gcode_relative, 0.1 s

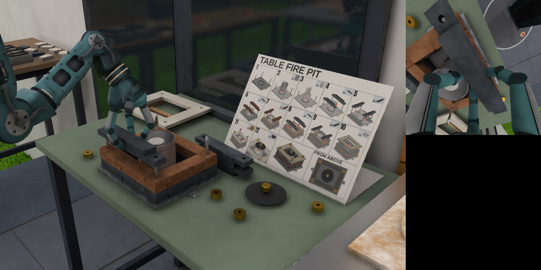R 389 -50 133, 2 -3 -100, -37 93 -3, 40, tips 0 -24 151, 31 18 152, -21 12 150. Base. Camera -245 -785 603, 70 56 -44, 62 -79 -2

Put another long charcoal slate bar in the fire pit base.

G91 G1 X-0.1 Y-0.8 Z-0.6 A0.0 B0.0 C0.0 S25.1
